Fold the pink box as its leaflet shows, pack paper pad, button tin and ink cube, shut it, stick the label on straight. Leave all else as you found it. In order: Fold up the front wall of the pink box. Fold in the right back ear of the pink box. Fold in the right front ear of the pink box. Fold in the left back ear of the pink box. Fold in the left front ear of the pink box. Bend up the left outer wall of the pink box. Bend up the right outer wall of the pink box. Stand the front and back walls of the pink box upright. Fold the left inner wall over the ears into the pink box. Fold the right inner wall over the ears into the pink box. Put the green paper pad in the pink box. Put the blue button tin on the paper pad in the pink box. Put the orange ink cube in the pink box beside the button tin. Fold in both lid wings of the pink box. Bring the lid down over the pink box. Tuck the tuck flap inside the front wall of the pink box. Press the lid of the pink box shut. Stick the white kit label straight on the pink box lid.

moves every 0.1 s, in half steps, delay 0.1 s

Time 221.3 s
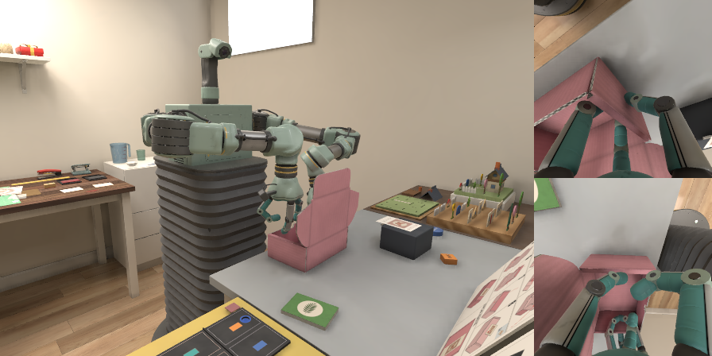C513 R513581454499600501467499594051t500500646i517510608m440555637e449515426 L549599493517597483570500571005t500510644i503491644m493491642e578533561

hold
R501514503
R503528503
R503536503
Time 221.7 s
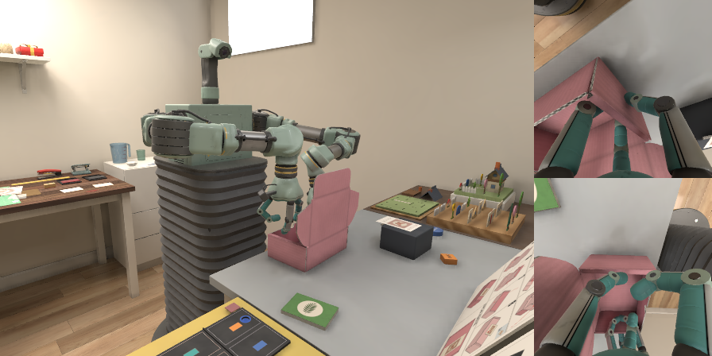C513 R513582454499600501467499595051t500500646i517510608m440555637e449516426 L549599493518597482570500571005t500510644i503491645m493491642e578533561

R503534503
R501528503
R501526503
R499528504
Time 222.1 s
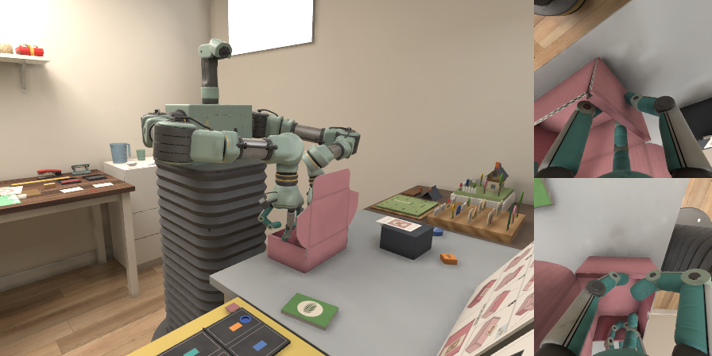C513 R513587454499600501467499595052t500501645i517510608m440555637e450519426 L549599493518597483570500571005t500510644i503491645m493491642e578533561

R496534505
R495532507
hold
hold
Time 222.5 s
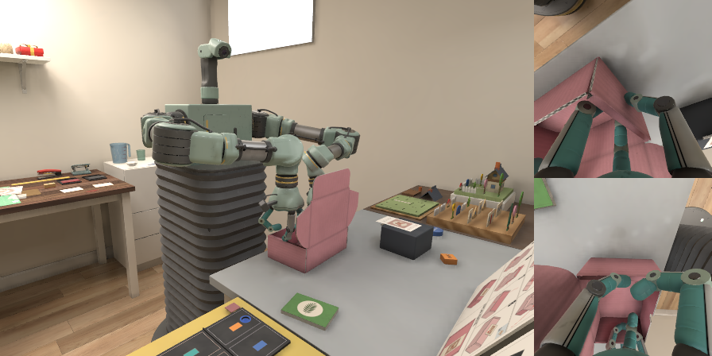C513 R514588453500600500468500595054t500505641i517510608m440555637e450520426 L549599493518597483570500571005t500510644i503491645m493491642e577533561

Rt500495505
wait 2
R495498513 L504512506t500488494i486512490m511509493
R494470513501500503500 L505510504t500501500i499500500m501500500
R489444509499510502500 L506508502502498501500t500502500i501499500m499499500
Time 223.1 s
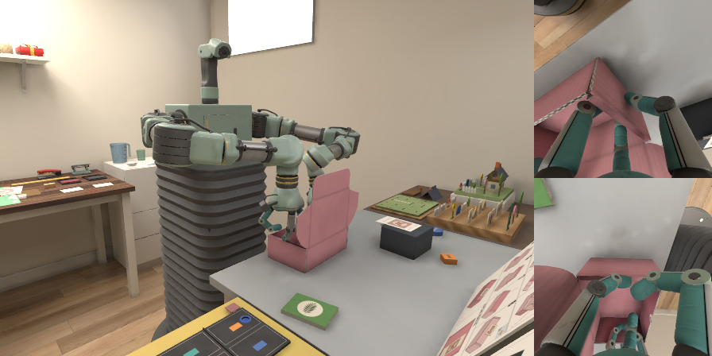C513 R514588454499600501467499595054t500504642i517510608m440555637e450520426 L549599493518597483570500571005t500510644i503490645m492490642e577533561

R482426498499526502500 L506506500t500503500i502500500m498500500
R466428488498546499500 L503498499500496500500t500503500i503500499m497499500
R449446482500566500500 L501490498t500509500i511496500m492497501
R438464476498578499500 L499488497t500511502i515495501m490498503
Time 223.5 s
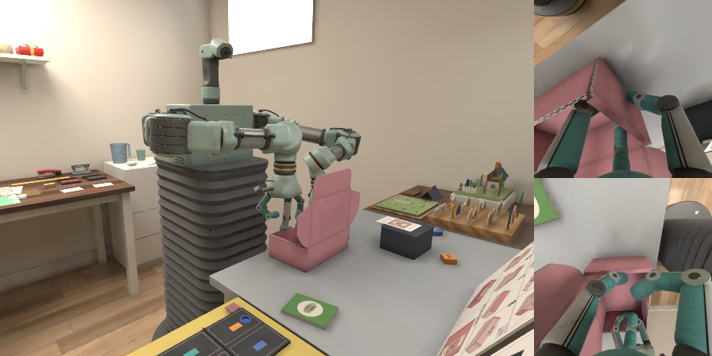C513 R511578453499600501482499598051t500500646i517510608m440555637e448515426 L551600493517597484569500572012t500514645i506489645m490489643e577533561

R433472473499584502500 L499484496i514498502m491499503
R434476471499586502500 L498458499
R434476471499588502500 L495428502i504501500m497500501e505452498
R435476473497588501500 L493400508e508430501
